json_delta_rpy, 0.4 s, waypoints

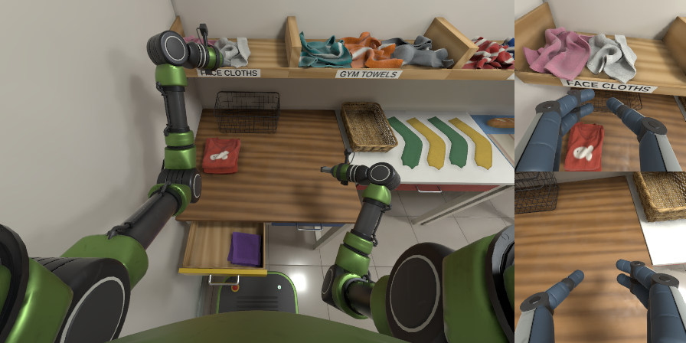R 553 -316 961, 64 -2 -77, -2 -100 0, 46, tips 0 -32 145, 12 31 147, -12 31 147. L 786 143 1266, 81 -1 -59, -2 -100 0, 17, tips 0 18 146, 12 -17 147, -12 -16 146. Base. Head 0 57. Camera 104 -1 1639, 54 0 -84, 0 -100 0

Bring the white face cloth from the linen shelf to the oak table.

{"right": {"position": {"x": -0.3, "y": 0.1, "z": 0.1}, "thumb": {"thumb_x": 0.0, "thumb_y": -0.1, "thumb_z": 0.0}, "index": {"index_x": 0.0, "index_y": -0.2, "index_z": -0.1}, "middle": {"middle_x": 0.0, "middle_y": 0.1, "middle_z": -0.1}}, "left": {"position": {"x": 20.3, "y": 1.7, "z": 9.6}, "rotation": {"roll": 0.0, "pitch": -0.3, "yaw": 0.1}, "thumb": {"thumb_x": 0.0, "thumb_y": 0.3, "thumb_z": 0.1}, "index": {"index_x": 0.0, "index_y": -0.4, "index_z": 0.1}, "middle": {"middle_x": 0.0, "middle_y": -0.4, "middle_z": 0.1}}, "base": {"forward": 0.1, "left": 0.0, "turn_left": 0.0}, "head": {"pan": 0.0, "tilt": -0.1}}
